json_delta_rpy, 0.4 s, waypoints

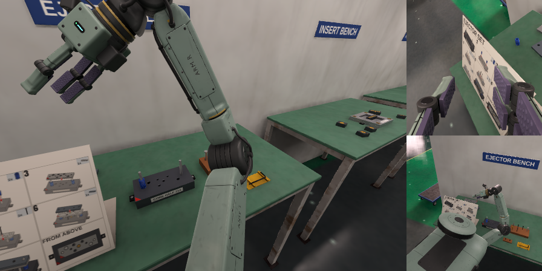R 593 161 435, -1 81 -59, 88 -28 -39, 45. Base. Camera 243 -25 495, 84 -24 -49, -27 -96 0

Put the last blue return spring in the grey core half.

{"arm": {"position": {"x": 34.4, "y": -19.6, "z": -130.5}, "rotation": {"roll": -21.1, "pitch": -7.4, "yaw": -22.7}}, "base": {"forward": -0.3, "left": 0.3, "turn_left": 0.0}}
